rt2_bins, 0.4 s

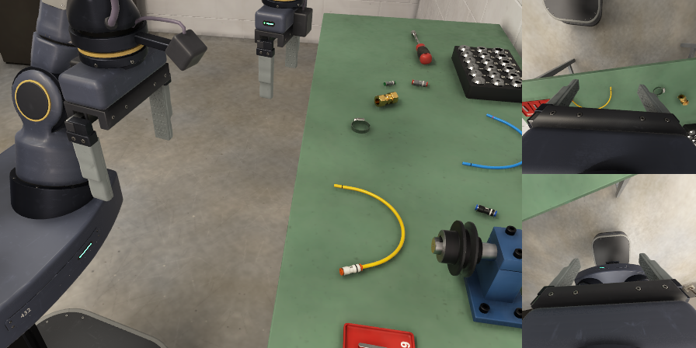R 377 1 1120, 0 0 -100, 0 -100 0, 110. L 427 339 1074, 0 0 -100, 0 100 0, 110. Base. Camera 664 -333 1429, -29 73 -62, 93 38 1

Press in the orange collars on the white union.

0 128 128 128 128 128 128 0 129 128 128 128 128 128 0 136 141 165
